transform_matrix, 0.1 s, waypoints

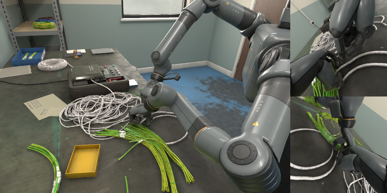R 494 116 32, 2 5 -100, 23 97 5, 0, tips 35 77 94, 29 107 123, 6 41 65, -13 37 59. L 502 211 1, -1 0 -100, -99 12 1, 7, tips 17 -30 108, 25 -63 109, 6 -44 75, -13 -40 67. Camera 243 784 501, 34 -80 -49, -92 -40 2
right matrix: -0.974 0.226 0.019 0.494 0.227 0.973 0.050 0.116 -0.007 0.053 -0.999 0.032; gripper: 0.000; thumb: 0.035 0.077 0.094; index: 0.029 0.107 0.123; middle: 0.006 0.041 0.065; ring: -0.013 0.037 0.059
left matrix: -0.116 -0.993 -0.012 0.502 -0.993 0.116 -0.003 0.211 0.004 0.011 -1.000 0.001; gripper: 0.007; thumb: 0.017 -0.030 0.108; index: 0.025 -0.063 0.109; middle: 0.006 -0.044 0.075; ring: -0.013 -0.040 0.067

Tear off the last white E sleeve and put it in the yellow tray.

right matrix: -0.974 0.226 0.016 0.494 0.227 0.973 0.041 0.117 -0.006 0.044 -0.999 0.032; index: 0.030 0.111 0.121; middle: 0.006 0.041 0.064; ring: -0.013 0.037 0.060
left matrix: -0.116 -0.993 -0.010 0.502 -0.993 0.116 -0.003 0.214 0.004 0.009 -1.000 0.000; thumb: 0.017 -0.030 0.107
